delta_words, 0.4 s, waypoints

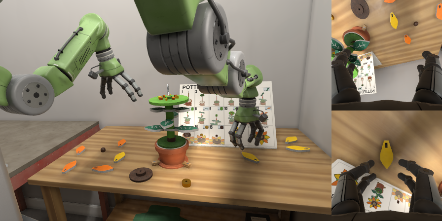R 291 343 715, 0 100 0, -93 0 -36, 53, tips 18 -35 147, 18 34 147, -18 35 147, -18 -35 146. L -182 133 758, 18 95 24, -81 0 59, 126, tips 19 85 140, 18 -85 140, -18 -85 140, -18 84 140. Base. Camera 402, -2 26 97, 100 7 0

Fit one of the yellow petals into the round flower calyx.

R down 8 away 1 open 1t500500500m500500500r500500500 L left 99 down 91 away 41 tipnear 14 tipleft 10t500500500i500500500m500500500r500500500 B500500500
